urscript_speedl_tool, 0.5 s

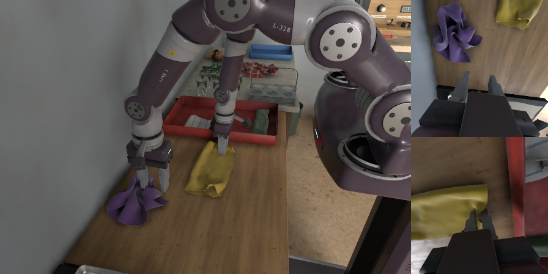R 55 626 875, -2 100 -5, 31 5 95, 15. L -135 488 540, -1 100 0, 97 1 -26, 44. Base. Camera 1419, -1 55 84, 100 2 0

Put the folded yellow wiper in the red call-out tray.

speedl(in_tool([0.000, -0.010, 0.000, 0.00, 0.00, 0.00]), a=5) # right
rq_move(233) # right
speedl(in_tool([0.000, 0.000, 0.000, 0.00, 0.00, 0.00]), a=5) # left
rq_move(135) # left
set_base([0.000, 0.000, 0.000])
